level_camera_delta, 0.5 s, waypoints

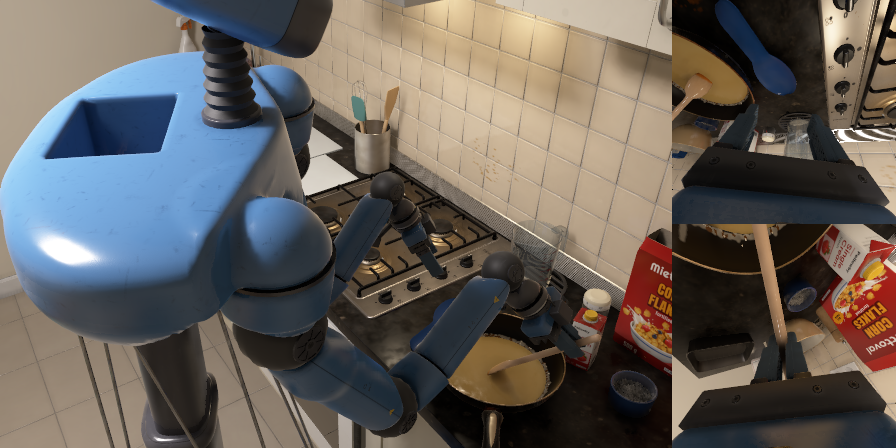R 436 877 902, 68 73 -11, 44 -27 86, 12. L 207 898 1216, 49 87 2, -4 0 100, 70. Base. Camera 1066, -1 55 84, 100 2 0

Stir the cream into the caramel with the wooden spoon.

R500500501500500500488 L500500501 B500500500
